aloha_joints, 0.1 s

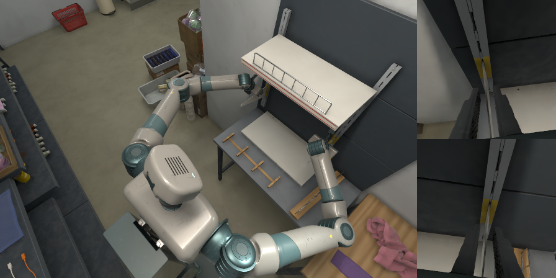R joints 64 35 -65 89 28 -71 -121, 851 -255 285, 74 -10 -67, -13 -99 0, 22. L joints 82 31 -88 69 59 -53 -138, 906 239 288, 64 -6 -77, -10 -99 0, 22. Torso joints 842. Base. Camera 15 -234 1343, 35 38 -86, 69 -72 -4
[1.426, 0.549, -1.538, 1.205, 1.022, -0.918, -2.414, 0.17, 1.110, 0.602, -1.132, 1.554, 0.480, -1.247, -2.103, 0.17, 0.842, 0.000, 0.000, 0.000]

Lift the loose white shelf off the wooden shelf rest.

[1.462, 0.633, -1.534, 1.391, 1.000, -0.998, -2.330, 0.17, 1.114, 0.653, -1.121, 1.719, 0.493, -1.358, -2.056, 0.17, 0.843, 0.000, 0.000, 0.000]
